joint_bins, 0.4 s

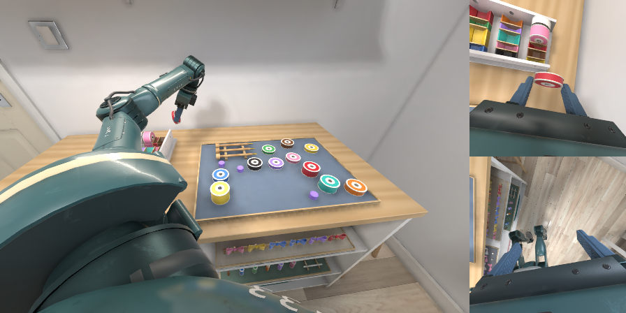R joints -15 136 41 93 -44 102 -148, 379 -295 1107, 0 0 -100, 0 -100 0, 110. L joints 92 80 -76 63 -127 113 -64, 331 716 919, -30 38 -87, 62 78 13, 56. Torso joints 243. Base. Head 49 37. Camera 86 65 1185, 53 60 -60, 75 -66 0

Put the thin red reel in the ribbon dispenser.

128 128 128 128 128 128 128 255 113 160 120 148 110 125 130 107 128 128 128 128 128 128
